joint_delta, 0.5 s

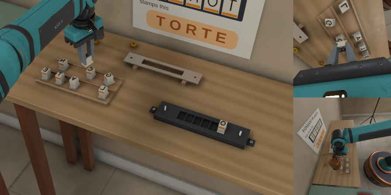R joints -1 8 91 0 81 -66, 741 19 96, 0 0 -100, -93 38 0, 21. Camera -122 -441 897, 67 21 -71, 32 -95 2

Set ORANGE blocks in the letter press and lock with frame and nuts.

R638485518499496981494
